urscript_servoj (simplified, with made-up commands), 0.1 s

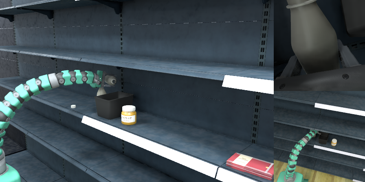R joints 60 9 -18 11 -130 -9 69, 732 -382 209, 87 -44 -20, -21 4 -98, 62. Torso joints 199. Camera -603 -1616 541, 77 60 -22, 61 -79 0
servoj([1.0544, 0.1504, -0.3098, 0.1905, -2.2620, -0.1511, 1.1988])
rq_move(111)
set_torso([0.199])

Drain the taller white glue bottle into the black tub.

servoj([0.9983, 0.1469, -0.2860, 0.2131, -2.1572, -0.1327, 1.1099])
rq_move(116)
